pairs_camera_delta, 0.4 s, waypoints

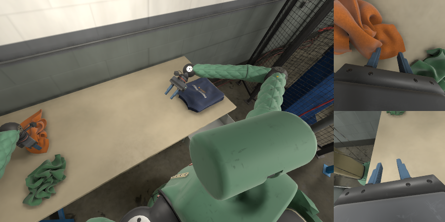R 15 -105 1013, -64 76 11, -69 -63 35, 40. L -819 219 955, -8 56 82, 86 46 -23, 46. Base. Camera 1828, 9 -56 -82

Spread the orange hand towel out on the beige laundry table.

R: position x=+0 y=+0 z=+0 | L: position x=-1 y=-2 z=+0 rotation rx=+0.0 ry=-0.1 rz=+0.2 | base forward=+0 left=+0 turn_left=+0.0
